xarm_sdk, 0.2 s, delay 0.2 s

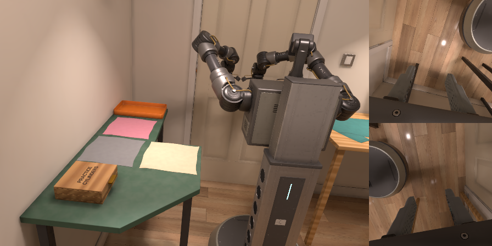R 531 37 137, 0 0 -100, 100 4 0, 49. L 524 237 137, 0 0 -100, -100 -3 0, 51. Base. Camera -1087 458 642, 92 1 -40, 4 -100 7
right.set_servo_cartesian([531.2, 37.1, 137.1, 179.9, 0.1, 92.2])
right.set_gripper_position(379)
left.set_servo_cartesian([524.3, 237.0, 137.1, 179.8, 0.2, -88.1])
left.set_gripper_position(393)
base.move(0.0, 0.0, 0.0)

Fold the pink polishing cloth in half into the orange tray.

right.set_servo_cartesian([531.5, 37.7, 136.5, 179.9, 0.1, 92.2])
left.set_servo_cartesian([524.3, 237.9, 136.6, 179.7, 0.2, -88.1])
base.move(71.5, 6.0, 10.2)
